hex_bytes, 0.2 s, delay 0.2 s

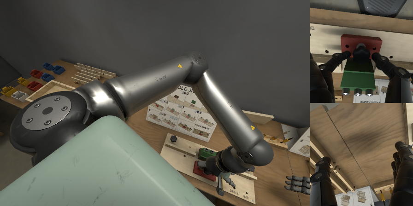R 628 610 -14, 0 100 0, -75 0 66, 126, tips 0 -75 145, 23 74 147, 0 74 147, -23 74 147. L 250 637 86, 0 100 0, -94 -1 35, 43, tips 0 31 145, 23 -102 130, 0 -30 146, -23 -101 131. Base. Head 42 53. Camera 732, 0 80 61, 100 0 0

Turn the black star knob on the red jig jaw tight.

8008008008008008000008008008008008008008008008008008008007FF8027FC80D7FD7F5A85800800800800800800800800800800800800800800800800800
